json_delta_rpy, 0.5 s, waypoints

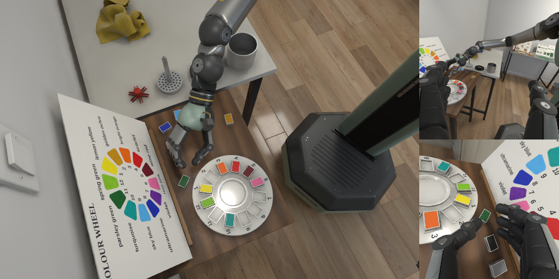R 674 -372 77, 72 39 -58, 68 -59 45, 22, tips 0 -20 145, 23 20 146, 0 20 146, -23 19 146. L 516 87 327, -24 -97 -7, -97 23 10, 126, tips 0 76 145, 23 -74 147, 0 -74 147, -23 -74 147. Camera 788 -184 748, -27 -26 -93, -69 72 0

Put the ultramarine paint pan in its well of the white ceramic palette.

{"right": {"position": {"x": -29.2, "y": -108.7, "z": -15.9}, "rotation": {"roll": -3.5, "pitch": -2.0, "yaw": -33.0}, "grip": 0.15, "thumb": {"thumb_x": 0.0, "thumb_y": 0.8, "thumb_z": 0.3}, "index": {"index_x": 0.0, "index_y": -1.6, "index_z": 0.0}, "middle": {"middle_x": 0.0, "middle_y": -1.6, "middle_z": 0.0}, "ring": {"ring_x": 0.0, "ring_y": -1.4, "ring_z": 0.0}}, "left": {"position": {"x": -0.2, "y": 0.0, "z": 0.2}, "rotation": {"roll": 0.0, "pitch": -0.1, "yaw": 0.0}}}
